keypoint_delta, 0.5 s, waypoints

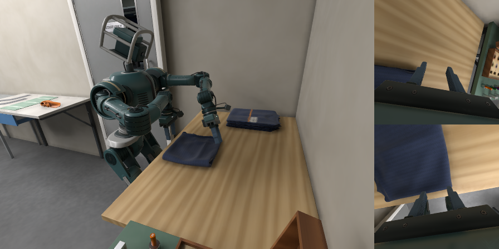R -113 460 915, 5 100 2, -39 4 -92, 50. L 118 432 778, 24 86 -46, -32 -38 -87, 49. Base. Camera 1402, -2 40 91, 100 6 0

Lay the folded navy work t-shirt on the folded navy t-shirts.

R477554463511497500514501509 L411573479526554607531485605
